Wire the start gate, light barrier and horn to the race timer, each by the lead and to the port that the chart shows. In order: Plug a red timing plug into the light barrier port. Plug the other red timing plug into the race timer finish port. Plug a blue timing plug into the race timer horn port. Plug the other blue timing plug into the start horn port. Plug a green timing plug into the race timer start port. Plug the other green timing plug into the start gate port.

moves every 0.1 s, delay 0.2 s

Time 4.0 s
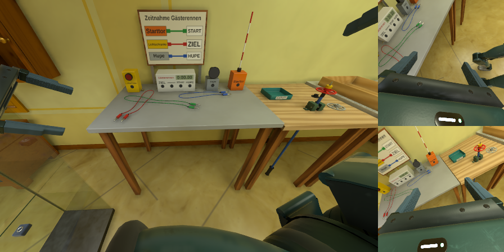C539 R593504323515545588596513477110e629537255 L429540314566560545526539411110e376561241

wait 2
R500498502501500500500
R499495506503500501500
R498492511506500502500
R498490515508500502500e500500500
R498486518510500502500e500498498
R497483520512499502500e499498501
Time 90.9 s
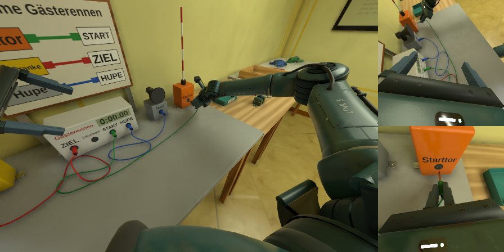C539 R509588412467564569569466564013e580530325 L429540314566560545526539411110e376562241

R493500507
R495500505
hold
R499500501
hold
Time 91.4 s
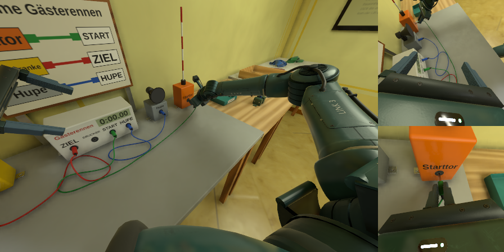C539 R507588415466563570569466564013e576531326 L429540314566560545526539411110e376562241

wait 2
R499500500
R495500505
R491500509
R489500511
R489500512
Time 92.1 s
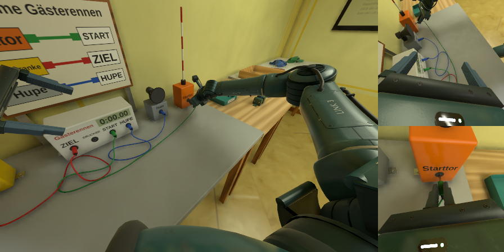C539 R506588417466563570568466564013e574531328 L429540314565560545526539411110e376562241

R488500512501499501500
R489500510
R493500507
hold
hold
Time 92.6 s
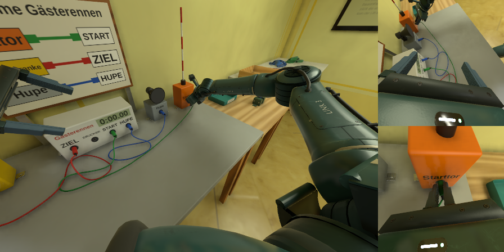C539 R502588420466564569568466564013e569532329 L429539314565560546526539412110e376562241

R497500503
R499500500
R501500498e503498500
R501500497e503497499
R501500497
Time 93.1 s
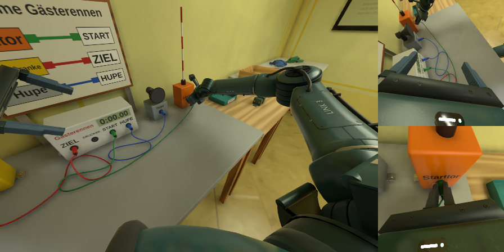C539 R503588420466563570568466564013e571532328 L429540314566560545526539411110e376561241

hold
hold
R501500498500500500518
R500500499
hold
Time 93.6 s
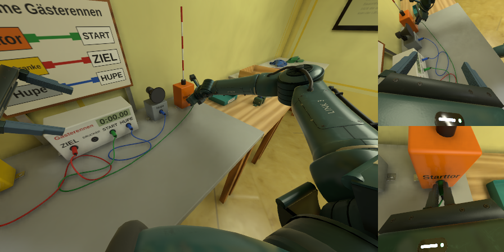C539 R503588420466562570569465564013e571531328 L429540314566560545526539411110e376561241

hold
hold
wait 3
R501499499500500500525
R502498498
R505494494
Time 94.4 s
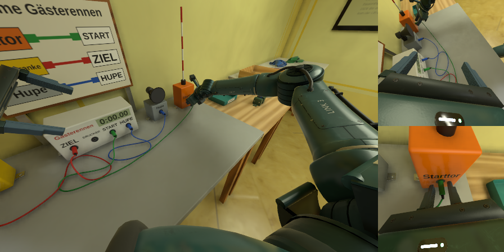C539 R503588420466562570569466564031e571531328 L429540314566560545526539411110e376561241

R509490489
R516484484
R520479479499500501500
R523476475497500502500
R525476472495500503500e535488480
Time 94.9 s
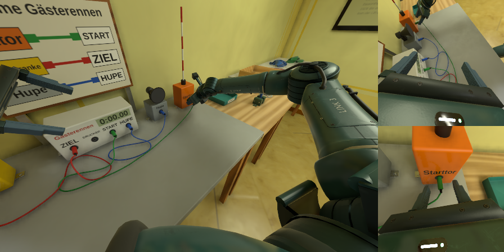C539 R508583414466562570569466564056e581528324 L429540314566560545526539411110e376562241

R527476471494500504500
R528475470492500506500
R528476469491500506500
R527477470492499506500
R522481475493499505500
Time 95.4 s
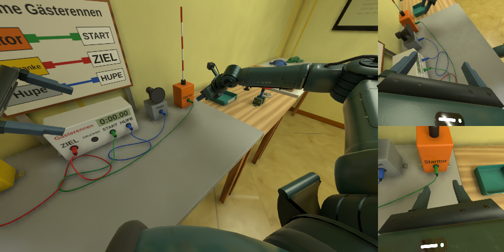C539 R522570399461566564571478566056e600525312 L429540314566560545526539411110e376562241

R517486482494500504500
R509492490
R504497496498500501500
hold
hold
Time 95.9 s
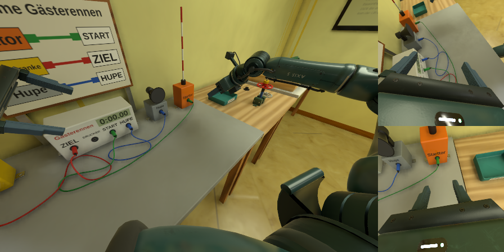C539 R531562389456569558572489568056e609527304 L429540314566560545526539411110e376562241

hold
hold
hold
hold
hold
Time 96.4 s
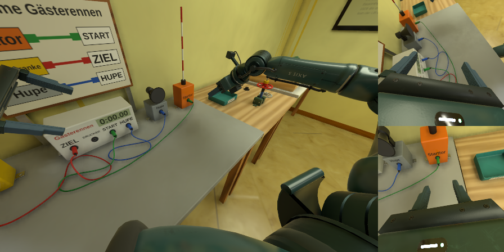C539 R531562389456569557572490568056e609527304 L429540314566560545526539411110e376561241

hold
hold
hold
hold
hold
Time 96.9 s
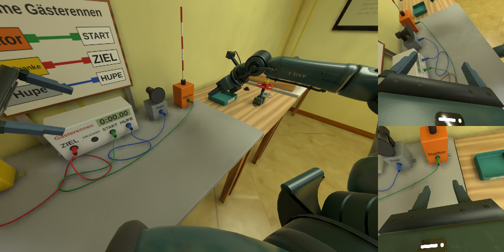C539 R531562389456569557572490568056e609527304 L429540314566560545526539411110e376561241

done
